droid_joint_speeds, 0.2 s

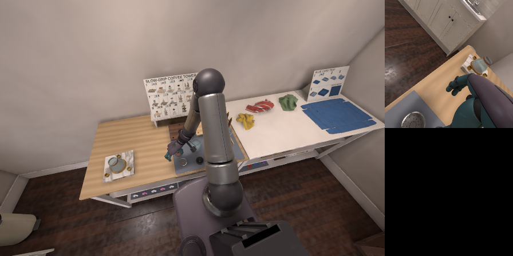R joints 7 52 10 115 -123 -35 26, 389 119 128, 1 0 -100, -17 99 0, 70, tips 15 4 124, 24 89 125, 6 89 125, -10 40 66, -21 39 60. Torso joints 822. Base. Camera 13 130 919, 57 -19 -80, -32 -95 0

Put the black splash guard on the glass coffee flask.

[0.61, 0.14, -0.14, 0.12, -0.02, -0.07, -0.54, 0.27, 0.000, 0.000, 0.000, 0.000, 0.000, 0.000, 0.000, 0.000, 0.000, 0.000, 0.000, 0.000, 0.000, 0.000, 0.000, 0.003, 0.000, 0.000, 0.00]
